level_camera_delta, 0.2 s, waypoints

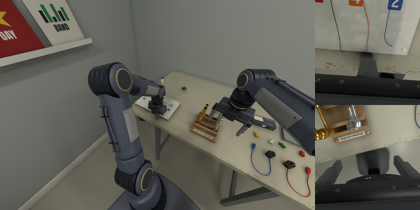R 292 400 289, 0 100 0, 73 0 -68, 110. L -1 581 484, 0 100 0, 83 0 -56, 0. Camera 1455, 0 69 72, 100 0 0

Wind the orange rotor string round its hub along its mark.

R500500500500500500500 L504479508501501499503
